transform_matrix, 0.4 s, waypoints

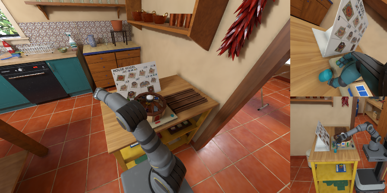R 580 77 77, 2 -3 -100, 49 -87 3, 47, tips 12 9 105, 18 69 105, 4 69 106. Base. Camera 16 123 614, 68 -33 -65, -43 -90 0
matrix: 0.873 0.487 0.019 0.580 0.488 -0.872 -0.029 0.077 0.002 0.034 -0.999 0.077; gripper: 0.047; thumb: 0.012 0.009 0.105; index: 0.018 0.069 0.105; middle: 0.004 0.069 0.106
base: 0.000 0.000 0.000

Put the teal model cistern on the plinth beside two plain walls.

matrix: 0.873 0.488 0.019 0.580 0.488 -0.872 -0.026 0.077 0.003 0.032 -0.999 0.029; thumb: 0.012 0.009 0.104
